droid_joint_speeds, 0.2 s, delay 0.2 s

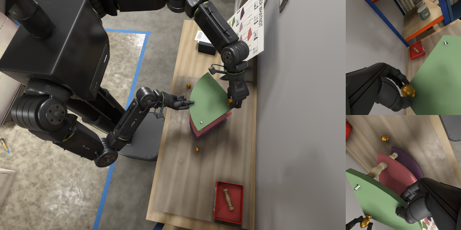R joints 7 15 -49 124 -16 -71 -138, 462 -5 235, 97 25 3, 1 9 -100, 7, tips 13 31 103, 18 50 105, 5 51 105, -9 36 47, -18 35 43. L joints 87 21 -101 68 104 -43 -22, 620 16 264, 0 2 -100, -46 89 1, 22, tips 14 -22 104, 21 -57 106, 6 -56 105, -8 -33 49, -18 -33 44. Torso joints 924. Base. Camera 491 -308 941, -14 32 -94, 98 17 -8

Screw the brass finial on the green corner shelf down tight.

[0.00, 0.00, 0.00, -0.01, 0.00, 0.02, 0.01, 1.00, 0.000, 0.000, 0.000, 0.000, 0.000, 0.000, 0.000, 0.000, 0.000, 0.000, 0.000, 0.000, 0.000, 0.000, 0.000, -0.10, -0.23, 0.18, 0.23, -1.35, -1.26, 2.70, 0.57, 0.000, 0.032, 0.000, -0.004, -0.041, 0.001, 0.000, -0.039, 0.000, 0.000, 0.000, 0.000, 0.000, 0.000, 0.000, 0.004, 0.000, 0.000, 0.00]
